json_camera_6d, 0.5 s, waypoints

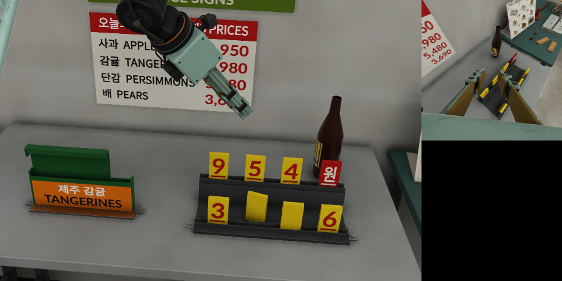R 58 -84 1146, 53 49 69, 47 51 -72, 40. Camera 774, 3 -87 -50
{"arm": {"position": [0.058, -0.084, 1.146], "rotation": [0.702, -0.711, -0.038, 0.473, 0.505, -0.722], "gripper": 0.040}}

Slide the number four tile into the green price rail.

{"arm": {"position": [0.191, 0.023, 1.208], "rotation": [0.870, -0.390, -0.301, -0.075, 0.499, -0.863], "gripper": 0.040}}
